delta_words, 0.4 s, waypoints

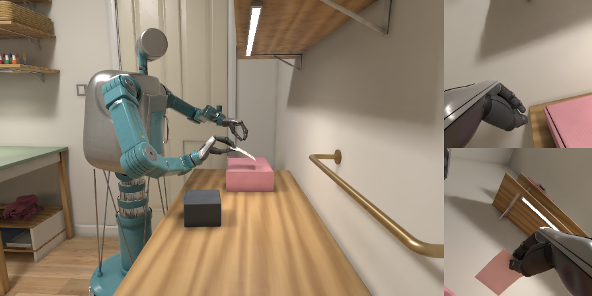R 42 204 1078, 99 15 -3, 15 -99 -1, 0, tips 15 42 124, 21 52 126, 4 53 125. L 105 207 1361, 40 84 -37, -91 32 -25, 4, tips 15 -37 125, 21 -56 126, 4 -57 126. Base. Camera 378, 0 19 98, 100 0 0

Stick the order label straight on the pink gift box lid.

R right 20 down 3 away 41 cw 1 tipleft 3 open 1t502515494i499489496m500496497 L right 24 down 2 near 36 tipaway 17 cw 17 tipleft 12 close 1t500500500m500500500 B500500500
